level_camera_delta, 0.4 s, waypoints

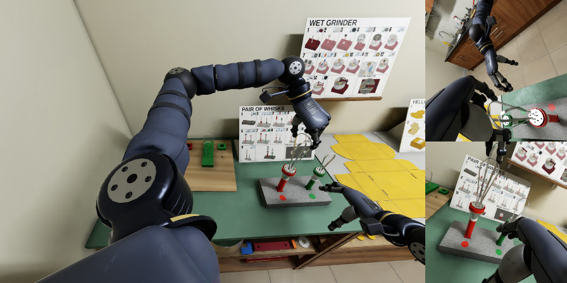R 361 489 240, -24 93 27, 18 -23 95, 96, tips 15 -12 123, 21 106 124, 4 106 125, -13 107 122, -28 104 102. L 295 343 390, 23 97 11, -45 0 89, 36, tips 15 -11 125, 15 -79 125, 6 -45 63, -10 -43 56, -22 -42 51. Base. Head 61 42. Camera 678, 0 67 75, 100 0 0

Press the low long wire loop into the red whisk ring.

R500499500500501500500t500500500 L499503503500500500486t500488499i501511499m500501501r500500500l501500500 B500500500
